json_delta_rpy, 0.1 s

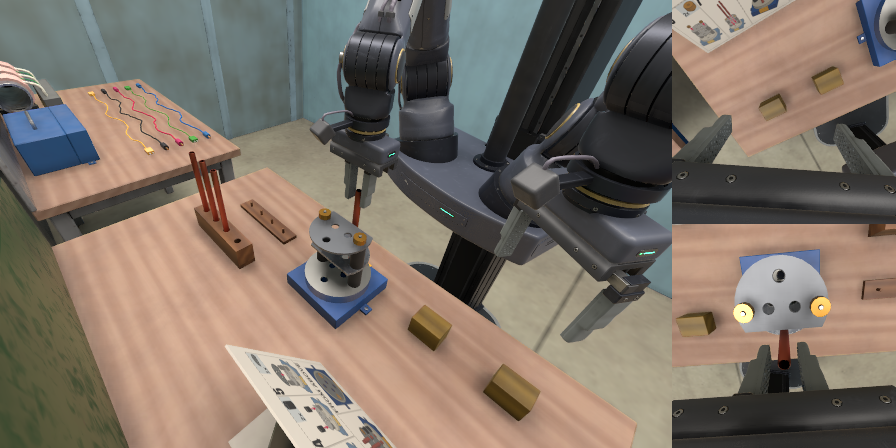R 399 19 226, 0 0 -100, 22 -98 0, 28. L 365 324 282, 0 0 -100, -34 -94 0, 110. Base. Camera 694 397 552, -43 -64 -64, -86 52 5

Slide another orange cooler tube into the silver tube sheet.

{"right": {"position": {"x": -0.2, "y": -0.9, "z": 12.0}}}
